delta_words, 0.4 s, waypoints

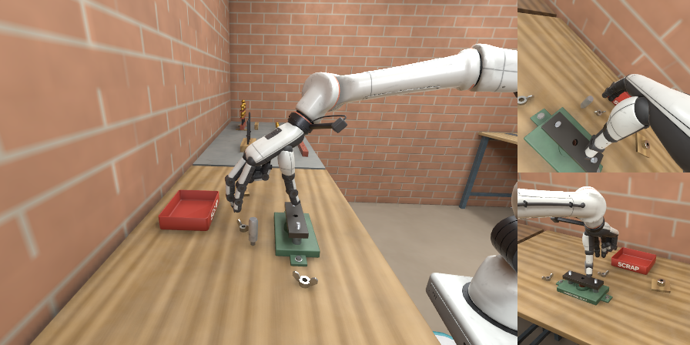R 25 281 560, -1 100 1, -98 0 -21, 131, tips 21 -10 177, 33 141 178, 9 144 178, -14 57 93, -31 56 84. Base. Camera 1223, 1 35 94, 100 -2 0

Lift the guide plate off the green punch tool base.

R right 51 up 10 near 7 cw 10 close 27t500509500i500480500m500480500r500500499l500500500 B500500500
